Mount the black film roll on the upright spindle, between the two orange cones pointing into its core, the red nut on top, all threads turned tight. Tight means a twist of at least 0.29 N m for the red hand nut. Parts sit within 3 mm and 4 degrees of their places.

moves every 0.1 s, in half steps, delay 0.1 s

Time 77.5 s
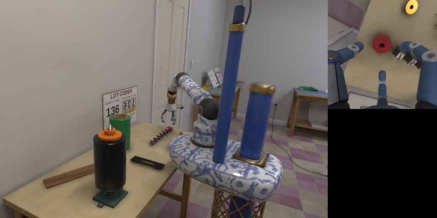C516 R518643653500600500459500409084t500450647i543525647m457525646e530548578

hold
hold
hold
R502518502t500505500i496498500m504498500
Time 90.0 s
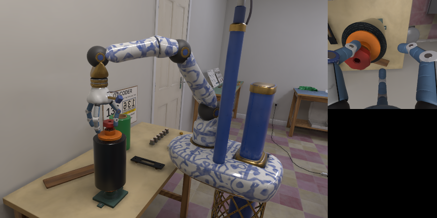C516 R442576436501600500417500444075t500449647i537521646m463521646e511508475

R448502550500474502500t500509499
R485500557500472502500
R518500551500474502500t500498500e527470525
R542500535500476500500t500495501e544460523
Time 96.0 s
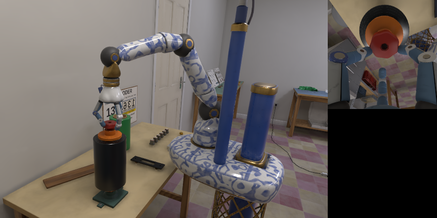C516 R449577451500600500599500516067t500457647i535521647m465520646e517499493

Rt500503499
Rt500509499m502499500
Rt500509499
hold
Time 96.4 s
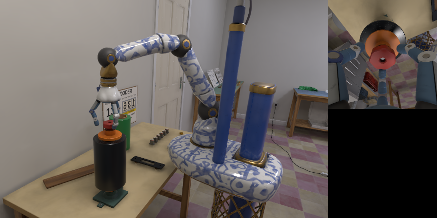C516 R448577451500600500599500516067t500457647i535520647m465520646e517499493

Rt500503500i497498500m503498500
R500500500500504500500t500505500i496497500m504497500
R500500500500506500500t500505500i496497500
R500498500500508500500t500505500i495497500m504498500
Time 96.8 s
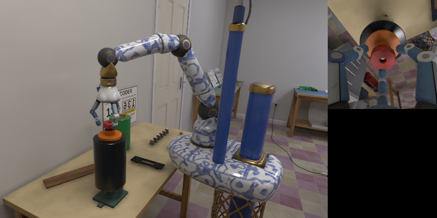C516 R449577451500600500599500514059t500462647i532519647m467519647e517499493

R500498500500514500500t500505500i495498500m499500500
R500500500500526500500t500505500i495498500
R500500500500544500500t500505500i499500500m499500500
R500500500500566500500t500505500
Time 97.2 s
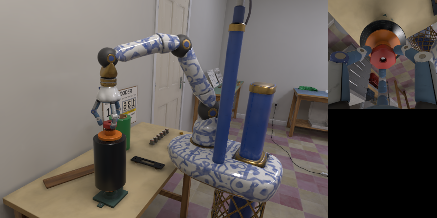C516 R449577451500600500600500498053t500468647i529516647m467519647e518499492

R500500498500582500500t500502499i497499499m502499499
R500500500500588500500t500514495i479489492m518489494
R502500500500586500500t500525489i465481482m532482485e508498483
R500498498500578500500t500531484i457480473m539477477
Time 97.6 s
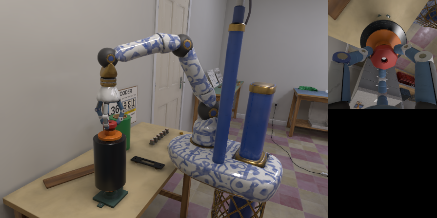C516 R449577451500600500580500440049t500472646i531513647m469518646e519499490

R500498498500568500500i455485474m536476478
R502498498500556500500i452490473m532474479
R504498498500542498500t500528485i451493474m529471479
R504498497498524500500i450495474m528468479
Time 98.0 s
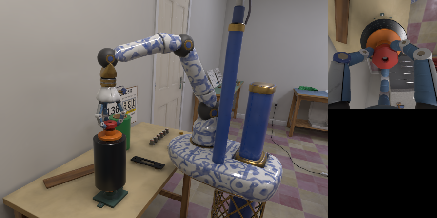C516 R448577452500600500545500411047t500473645i534505646m476524645e520499488

Ri451498474m528466478
R500496496500502500500i450499474m528464478
hold
Rt501527486i450500474m528463477
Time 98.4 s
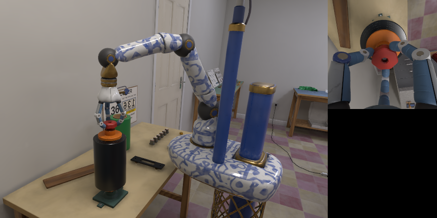C516 R449577452500600500540500408047t500473645i532505646m474523645e520498488

R499498494500508500500t501527486i450501474m528463477
R499498494500526500500i450502474m528463477
R499498494500536500500t501527486i449503473
R499498494500526500500t501527487i448504473m528464477
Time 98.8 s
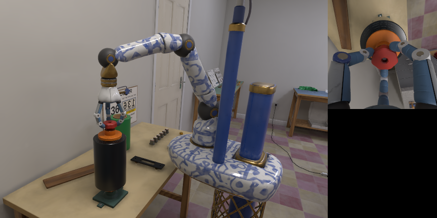C516 R449577452500600500530500405047t500473645i532505646m473521646e521498488

Rt501527487i448506473m528463476
Rt501526487m528462476
Rt501526487m527462476
Rt501518493i458497480m525476485
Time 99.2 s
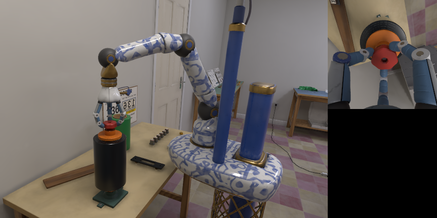C516 R449577452500600500524500403047t500473645i532505646m471519646e521498488

R497498496498500500500t500505498i492499498m506495498
R497496496498496500500t500499500i501500500m501503500
R497496496500494500500i501501500
R497496496500492500500t500499500i501501500m500503500
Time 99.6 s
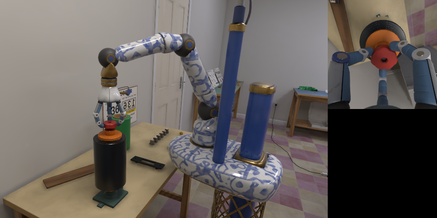C516 R449577452500600500526500404051t500470646i534505646m470519646e520498488

R498492498500494500500t500499500i501502500m499502500
R498486498500496500500t500494500i504507500m494503500
R500472498500496500500t500486500i508513500m488504500
R500454500t500479499i513517499m484506500
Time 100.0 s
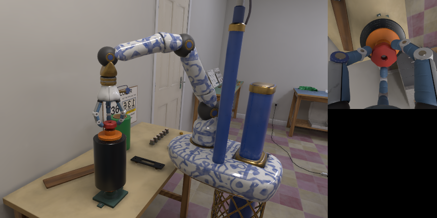C516 R449575451500600500530500405059t500465646i538509646m468522646e521498488

R500432502t500484500i508515500
R502416500t500492500i503509500m493502500
R502410500m498500501
R500416500i499502500m500499500
